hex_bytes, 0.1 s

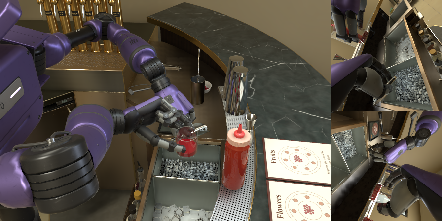R 41 761 875, 89 36 -29, 32 0 95, 74, tips 26 29 218, 41 129 220, 11 129 219, -18 75 98, -39 73 89. L 41 961 1123, 31 94 12, -35 -1 94, 9, tips 27 -63 218, 42 -98 219, 11 -98 219, -17 -75 98, -39 -74 89. Camera 1926, -2 59 81, 100 3 0

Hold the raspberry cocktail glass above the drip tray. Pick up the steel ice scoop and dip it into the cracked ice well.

8347F17977D97F07F4A618008008008008008008008008008008008008008008007847BB6F77BC80E721FF2800800800800800800800800800800800800800800800
